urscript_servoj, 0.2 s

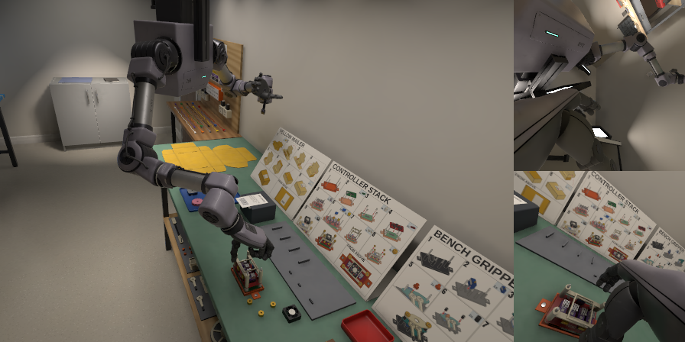R joints 9 36 84 59 -65 -42, 498 -447 106, 0 1 -100, 83 55 1, 77, tips 15 -1 125, 25 93 125, 5 90 125, -11 40 66, -27 38 59. L joints -11 53 138 158 -36 -166, 359 107 477, 74 -64 18, 66 65 -39, 96, tips 15 12 123, 26 -105 124, 5 -106 125, -16 -106 122, -40 -102 103. Torso joints 599. Base. Camera 694 -1106 727, -26 86 -44, 95 32 7
servoj([0.1531, 0.6236, 1.4626, 1.0352, -1.1268, -0.7286]) # right
rq_move(49) # right
set_thumb([0.015, -0.001, 0.125]) # right
set_index([0.025, 0.093, 0.125]) # right
set_middle([0.005, 0.090, 0.125]) # right
set_ring([-0.011, 0.040, 0.066]) # right
set_little([-0.027, 0.038, 0.059]) # right
servoj([-0.1929, 0.9193, 2.4151, 2.7608, -0.6350, -2.9016]) # left
rq_move(0) # left
set_thumb([0.015, 0.012, 0.123]) # left
set_index([0.026, -0.105, 0.124]) # left
set_middle([0.005, -0.106, 0.125]) # left
set_ring([-0.016, -0.106, 0.122]) # left
set_little([-0.040, -0.102, 0.103]) # left
set_torso([0.599])
set_base([0.000, 0.000, 0.0000])

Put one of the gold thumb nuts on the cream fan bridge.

servoj([0.1459, 0.6283, 1.4548, 0.9605, -1.0583, -0.5753]) # right
rq_move(100) # right
set_thumb([0.015, 0.010, 0.125]) # right
set_index([0.024, 0.082, 0.125]) # right
set_middle([0.005, 0.079, 0.125]) # right
set_base([0.000, 0.000, 0.0005])
